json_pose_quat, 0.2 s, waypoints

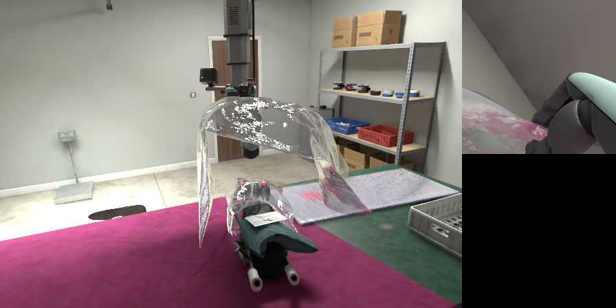R -254 688 811, -15 97 -17, -3 17 99, 9, tips 12 25 124, 21 48 125, 5 49 127, -11 51 121, -36 85 110. Base. Camera -612 1891 967, 33 -89 -31, -94 -33 -4
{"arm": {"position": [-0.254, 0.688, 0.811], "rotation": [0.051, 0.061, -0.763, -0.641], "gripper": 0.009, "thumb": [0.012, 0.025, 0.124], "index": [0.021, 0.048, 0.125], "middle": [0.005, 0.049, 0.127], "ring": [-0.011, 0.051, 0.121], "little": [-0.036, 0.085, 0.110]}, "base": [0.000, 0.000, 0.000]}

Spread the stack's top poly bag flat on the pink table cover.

{"arm": {"position": [-0.253, 0.688, 0.811], "rotation": [0.050, 0.060, -0.762, -0.643], "gripper": 0.001, "thumb": [0.019, 0.061, 0.110], "index": [0.019, 0.029, 0.116], "middle": [0.005, 0.037, 0.120], "ring": [-0.011, 0.048, 0.120], "little": [-0.037, 0.087, 0.109]}, "base": [0.034, 0.052, -0.033]}
